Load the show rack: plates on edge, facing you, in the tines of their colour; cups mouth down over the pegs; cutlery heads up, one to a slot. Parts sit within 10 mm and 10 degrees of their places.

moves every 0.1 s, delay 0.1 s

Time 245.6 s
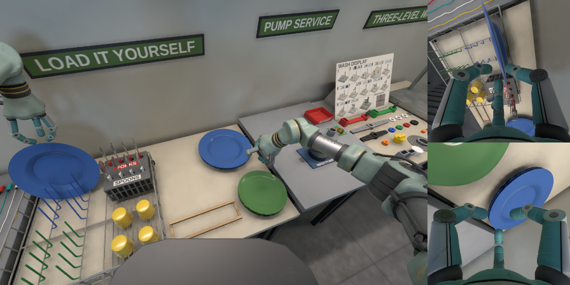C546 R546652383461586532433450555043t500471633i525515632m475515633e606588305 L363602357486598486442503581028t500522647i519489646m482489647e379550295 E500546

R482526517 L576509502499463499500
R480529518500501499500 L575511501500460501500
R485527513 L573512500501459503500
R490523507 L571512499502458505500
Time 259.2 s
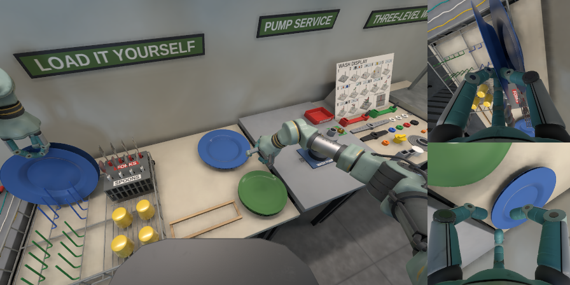C546 R547653383462587532433450555043t500471632i525515632m475515633e606588305 L360611346487599489449503586000t500509645i505498645m496496645e370554281 E500546

L502504499
hold
L502497499
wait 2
L501498499500500500500t500486492i482510487m517511487
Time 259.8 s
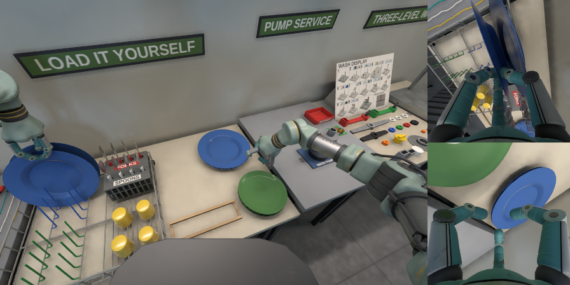C546 R547653383462587532433450555043t500471632i525515632m475515633e606588305 L360614347487599489449503586000t500509645i505498645m496496645e370555282 E500546

Lt500501500i499500500m501500500
Lt500501500i501499500m499499500
Lt500502500i502498500m498499500
Lt500502499i502498499m498499499
Lt500507500i508494500m492496500
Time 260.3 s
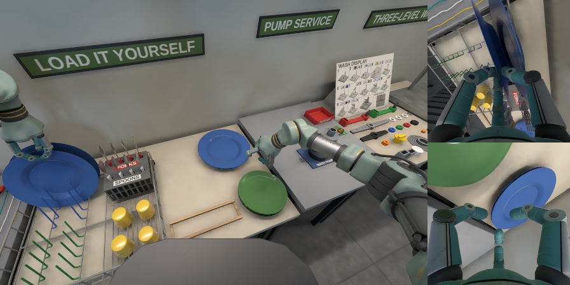C546 R547653383462587532433450555043t500471632i525515632m475515633e606588305 L360614347488599489449504586003t500513646i508498646m494495646e370555282 E500546

Lt500511500i510493501m489495501
Li509494501
Lt500502501m494497501
hold
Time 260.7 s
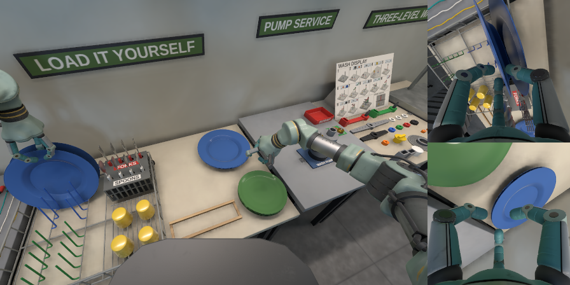C546 R547653383462587532433450555043t500471632i525515632m475515633e605588305 L360614347488599489449504586024t500524646i516491646m484491646e370555282 E500546

hold
L501498499
L501492500i501499501
L501483501
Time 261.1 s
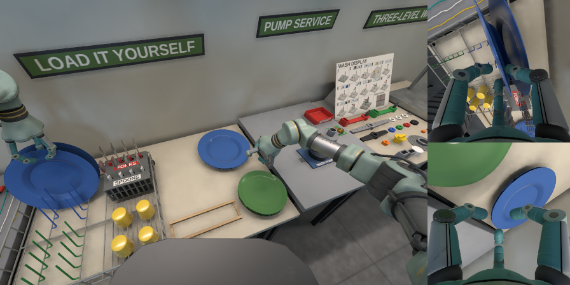C546 R547653383462587532433450555043t500471632i525515632m475515633e605588305 L360614347488599488449504586027t500522647i519490646m482489646e370555282 E500546

L501470502
L501459502
R497504502 L513460504500494498500
R488513508 L537471507500484495500
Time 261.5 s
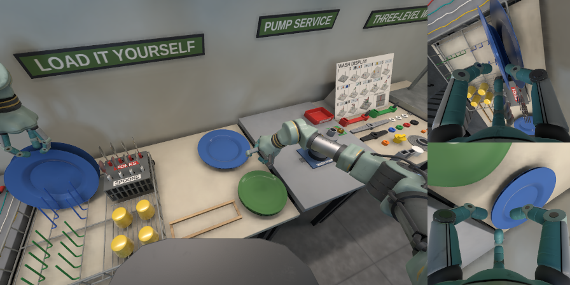C546 R547653383462587532433450555043t500471632i525515632m475515633e605588305 L359607348488599489449504586028t500522647i520489647m482489646e371552283 E500546

R480522514500499501500 L560487509500475493500e513485517
R475528519 L574501511501468493500
R478528517 L580509510501464495500
R485526510 L582513509502461497500
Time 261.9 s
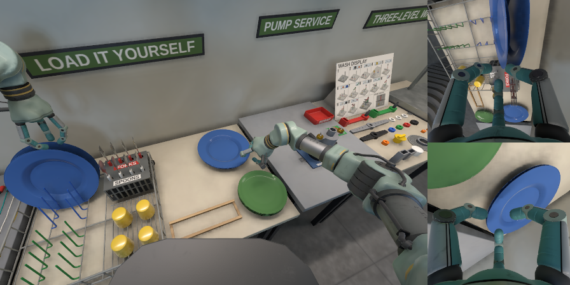C546 R542659388461587531433450555043t500471632i525515632m475515633e598592308 L374601351496599488432506573028t500522647i520489647m482489646e373547287 E500546

R492520504 L581515508503459498500
R497512501 L581516508505458500500
R497505501 L579518508507458500500
R496501503 L579520508509459499500
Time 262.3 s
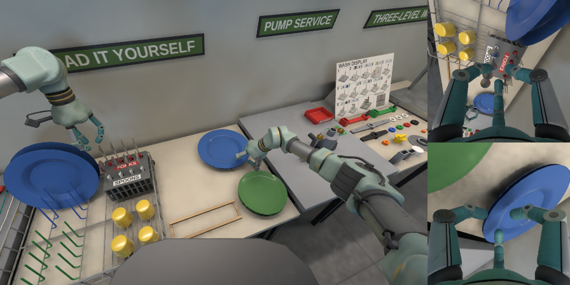C546 R537667390461587531433450555043t500471632i525515632m475515633e589595310 L404606355503600492405506531028t500522647i520489647m481489646e377546292 E500546

R494500504 L578523508511459496500
R493499505 L578526508513461493500
R494498504 L578528508515463488500
R496496502 L577530507516466484500
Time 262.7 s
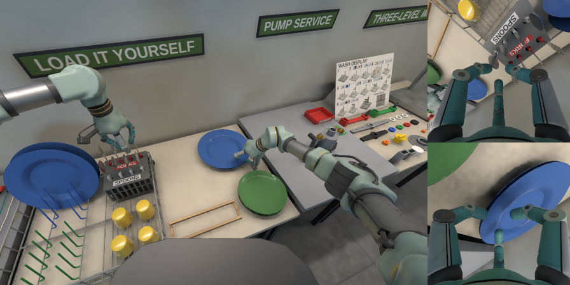C546 R536668392461587531433450555043t500470632i525515632m475515633e586596311 L428615359507600507401508488028t500522647i520489647m481489646e381548298 E500546

R496494501 L576532508517468479500
R496490501 L574534508516471475500
R496486501t500503500 L572538509516473471500
R495480502 L569541510514474469500
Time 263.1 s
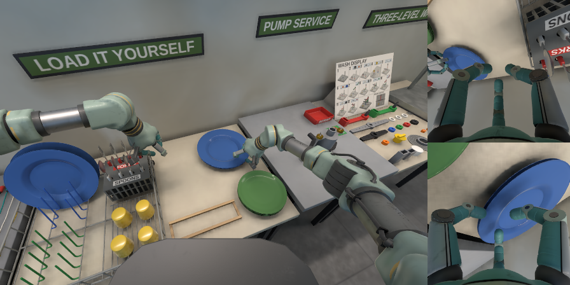C546 R534667393461587531433450555045t500468633i525515632m475515633e585595312 L453625363522593530415533458028t500522647i520489647m481489646e385557302 E500546

R495476502t500505499 L567544510513475468500
R494473502 L565548511511476468500
R495476502t500506498 L562552512509476470500
L558557513508475473500
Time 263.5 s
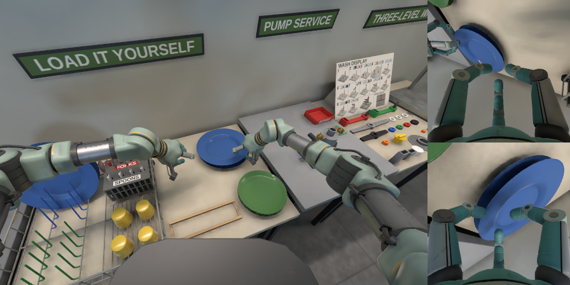C546 R533660394461587531433450555044t500468634i525515632m475515633e586592313 L476640368540577550446564446028t500522647i519489647m481489646e391577302 E500546

Rt500506497 L551558517506476477500
L543557523504477482500
L530545522502482487500e553552488
L517529514501488493500e535530493
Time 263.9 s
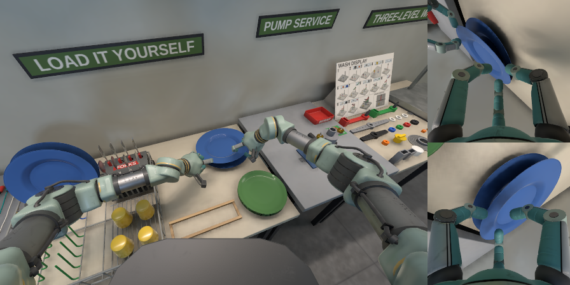C546 R533658394461587531433450555042t500471633i525515632m475515633e587591314 L493657374544562565479577440028t500522647i520489647m481489646e407605298 E500546

hold
hold
L498500500
Rt500503498
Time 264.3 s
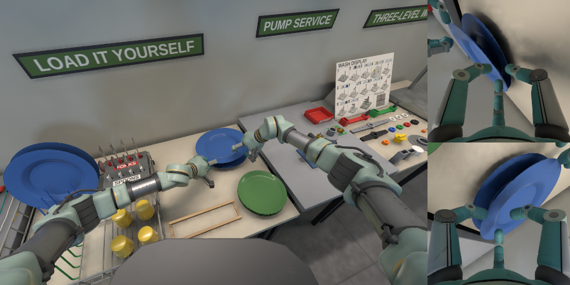C546 R533658394461586531433450555042t500471633i525515632m475515633e586591314 L495662377541560568487578439028t500522647i520489647m481489646e415612296 E500546

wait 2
L499499499
L497500500
Rt500502498
hold
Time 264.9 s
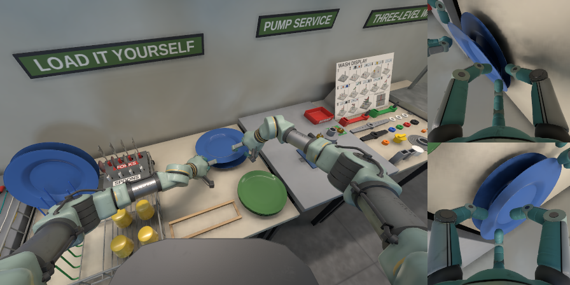C546 R533658394461586532433450555042t500472632i525515632m475515633e586591313 L495663377541560569486578439028t500522647i520489647m481489646e415613296 E500546

hold
hold
R500497498 L504497507
Rt500502499 L507497515
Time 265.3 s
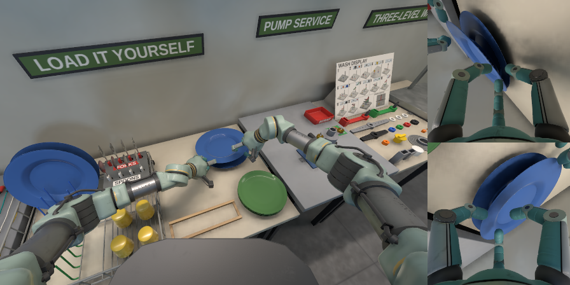C546 R533658394461586532433450555042t500471632i525515632m475515633e587591313 L495663378541560569486578439028t500522647i520489647m481489646e415613296 E500546

L510497519
L509499519
L509500516
L506500513
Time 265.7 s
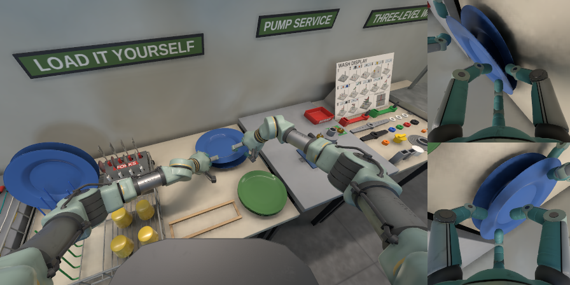C546 R533658394461586532433450555043t500471633i525515632m475515633e587591313 L497663384541560568486578439028t500522647i520489647m481489646e419611299 E500546

L504499508
hold
hold
hold
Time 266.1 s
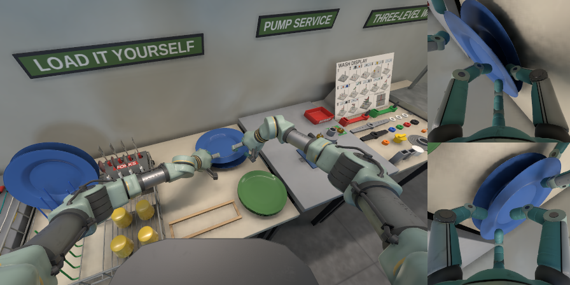C546 R533658394461586532433450555043t500471633i525515632m475515633e587590313 L499663387541560569486578439028t500522647i520489647m481489646e423610301 E500546

Rt500502498
hold
hold
Rt500502499
hold
L501498498
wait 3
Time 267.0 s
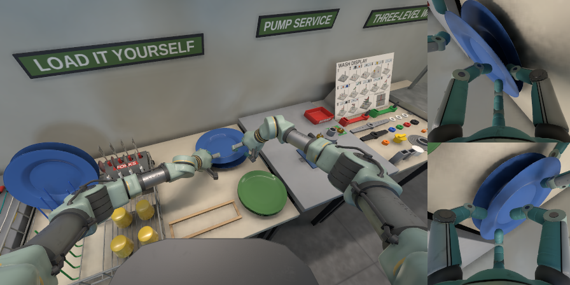C546 R533658394461586532433450555043t500470633i525515632m475515633e587591313 L499663387541560569486578439028t500522647i520489647m481489646e423610301 E500546

L500500497501500499500t500495500i496502500m503502500
L500502496i495503500m504502500
L500504495t500494500i495503500m504502500
L499503496t500495500i495503500m504503500
L499503496t500495500i495503500m504503500
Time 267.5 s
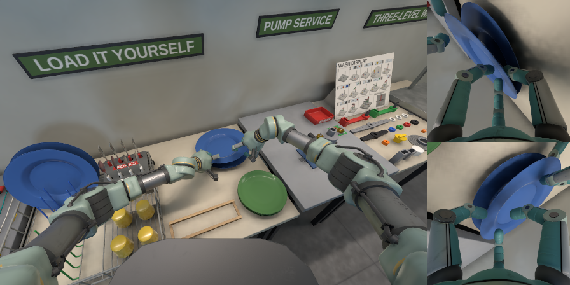C546 R533658394461586532433450555043t500470633i525515632m475515633e587591313 L499664386541560569487579440018t500516647i515492647m485491647e423611300 E500546

Rt500503498 L499501497t500495500i494503500m504503500
L499501497t500495500i494503499m504502500
Lt500499500i494504499m505503500
Lt500500499i494505499m505504500
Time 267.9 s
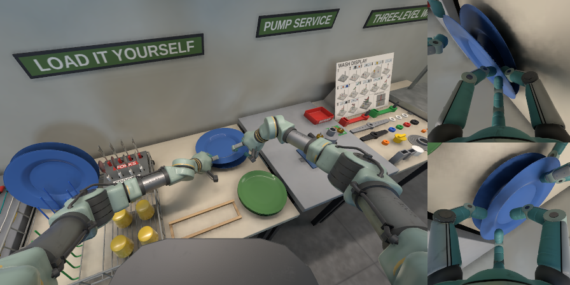C546 R533658394461586532433450555043t500470633i525515632m475515633e587591313 L499665385541559569487579440009t500512648i509492648m489493647e423612300 E500546

R500497498 Lt500496498i498504498m502502498
R503497495 Lt500484492i485511488m515510489
R508497491 Lt500473484i473518475m527517476
R517495484 L500498498t500468477i467522465m533521467
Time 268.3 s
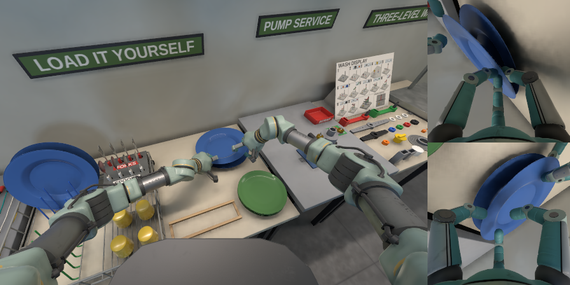C546 R533658394461586532433450555043t500470633i525515632m475515633e587591313 L499665385541559569487579440003t500511647i506494646m493494646e423612300 E500546

R525493477t500500501 L500495499i468520468m531521469
R531487471t500498501 L501491499
R533481466500501500500t500498501 L500487499
R532482453502502498500 L501478499498500503500
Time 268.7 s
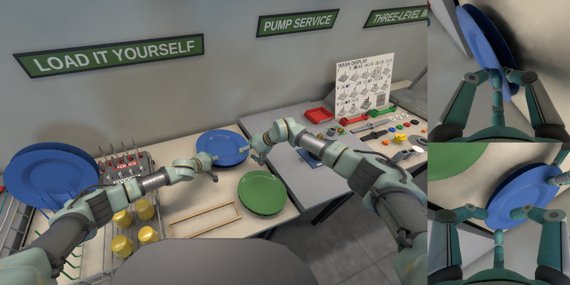C546 R540656388461586532433450555042t500472632i525515632m475515633e597590309 L499665385541559569487579440000t500511647i505497645m495495644e423612299 E500546

R531486439504503495500 L501468501496501506500e497473521
R529492427507504493500 L502457503494501509500e499462529
R528495421508505492500e550505443 L502450504492501511500
R527496421505508496500e542515437 L502448503491501513500t500469478m530519470
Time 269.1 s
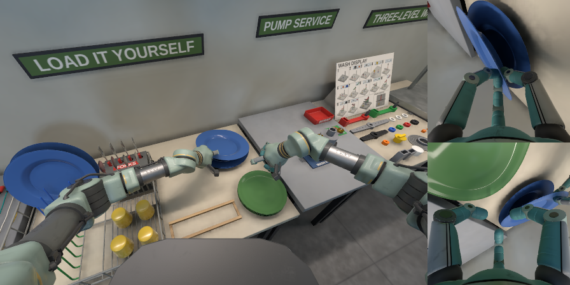C546 R552652369467587538432451555043t500471632i525515632m475515633e615588297 L499655386538564567482576437000t500510646i504497645m495495644e421606304 E500546

R526496424501510501500e534525430 L503448503491502513500
R527496427497512505500e527528427 L503448503491502512500
R527496429494513507500e522526424 L502448503491501511500
R527499431494512507500e517521424 L502444503490501510500
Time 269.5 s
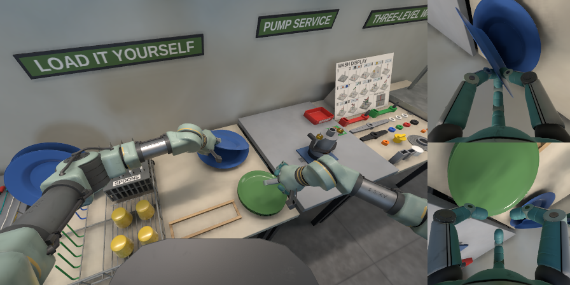C546 R561651345471586542439449561043t500471632i525515632m475515633e628594275 L500639388529575560472566431000t500509646i504496645m495496644e422592314 E500546

R527505431495509505500e515513424 L502438503488501509500t500471479
R523508441497506503500e511506435 L501433504486500508500
R515507461e506502458 L502429504485500507500
R507503480 L502426503485500507500
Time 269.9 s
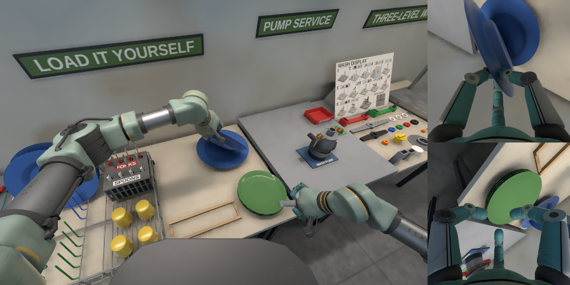C546 R569653324470586540449450570043t500471632i525515632m475515633e634599250 L500621389522585549465553423000t500508646i505496645m495495644e427575322 E500546

L501424502487500506500
L490425497490504506500m530521469
L470432488494511505500t500473480
L449440478497519506500
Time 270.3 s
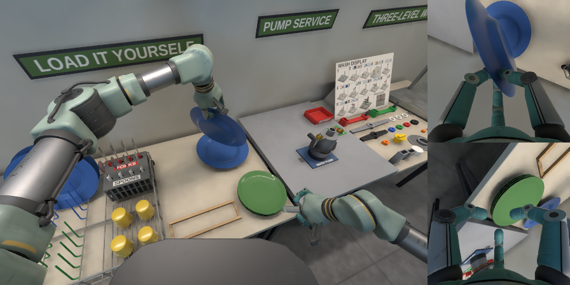C546 R570654321470586540450450570043t500471632i525515632m475515633e634599245 L500599389516592535460539417000t500507645i505496645m495495645e434556326 E500546

L434447471498525506500
L428451468499530507500
L427454466498534507500
L428456466498537508500
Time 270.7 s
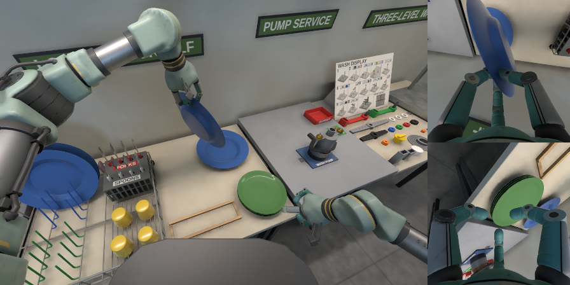C546 R570653321470586540449450570043t500471632i525515632m475515633e635599245 L480582381518594528436533430000t500508645i505496645m495495645e419546322 E500546

L429457466498539508500
L428459465499540508500
L426461465499542508500
L424463464499543508500
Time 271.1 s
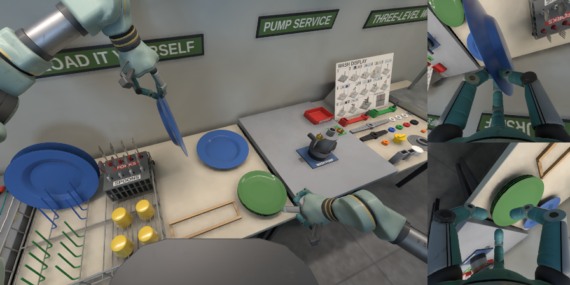C546 R570654321470586540449450570043t500471632i525515632m475515633e635599245 L457569370519596518410525463000t500508645i504496645m495495645e402540313 E500546

L423466464499543508500
L422470464500542509500
L422474465500541510500m530520470e466478462
L421478465501540510500e466475457
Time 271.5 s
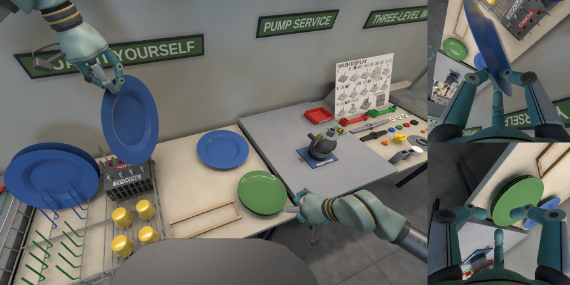C546 R571653322470587540449450570043t500471632i525515632m475515633e635599245 L433559358517598509402516509000t500508645i505496645m495495644e389535303 E500546

L420483466501539510500e467476453
L418489466502538511500e469480453
L418495467502536511500e471488453
L418503469502535511500e472497454
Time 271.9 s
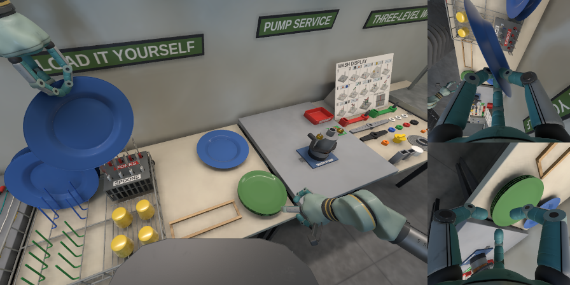C546 R571653322470586540449450570043t500471632i525515632m475515633e635599245 L407555348508600506413504550000t500508645i505496645m495495644e378527288 E500546

L419510472502534511500e474505457
L420519475501533511500e476516463
L423528478501532511500e478526470
L431538482500530510500e480536473
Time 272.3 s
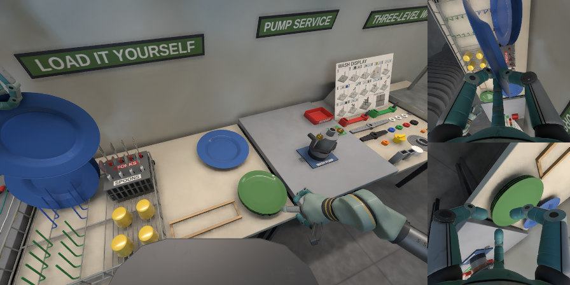C546 R571653322470587540449450570043t500471632i525515632m475515633e635599246 L380559339499600506438494578000t500508645i505496645m495495644e369528274 E500546

L443545487500526509500e484538479
L460542491500521507500e488532482
L478527494
hold
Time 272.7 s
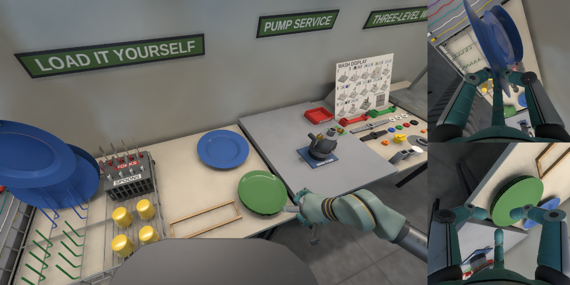C546 R571653322470587540449450570043t500471632i525515632m475515633e636599246 L362574335492599507462490592000t500508645i505496645m495495644e363539266 E500546

hold
hold
hold
hold
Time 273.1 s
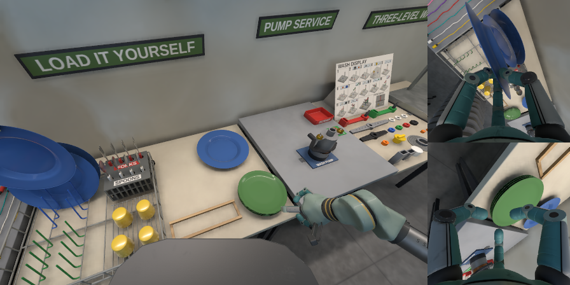C546 R571653322470587540449450570043t500471632i525515632m475515633e635599245 L361576335491599508465490593000t500508645i505496645m495495644e362542264 E500546

hold
hold
hold
R501500499 L503496499
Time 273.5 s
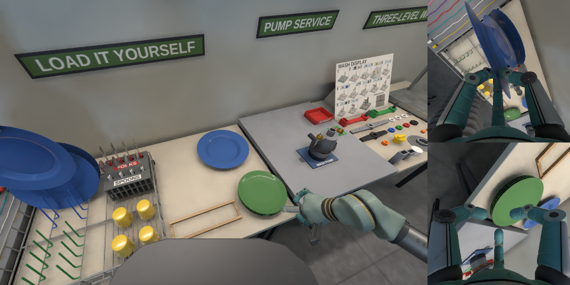C546 R571653322470587540449450570043t500471632i525515632m475515633e635599245 L361576335491599508465490593000t500508645i505496645m495495644e362542264 E500546

hold
hold
hold
hold
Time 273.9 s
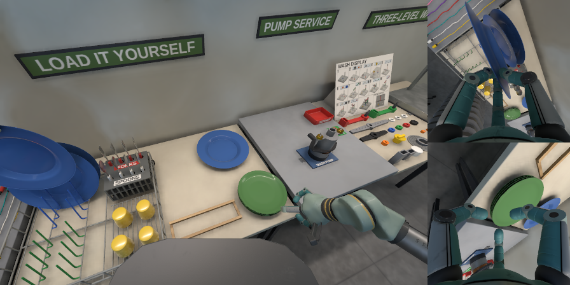C546 R571654322470587540449450570043t500471632i525515632m475515633e635599245 L361576335491599508465490593000t500508645i505496645m495495644e362542264 E500546

L503503502501495500500
L503511505500490501500
L504521506499489501500
L503528506498491500500
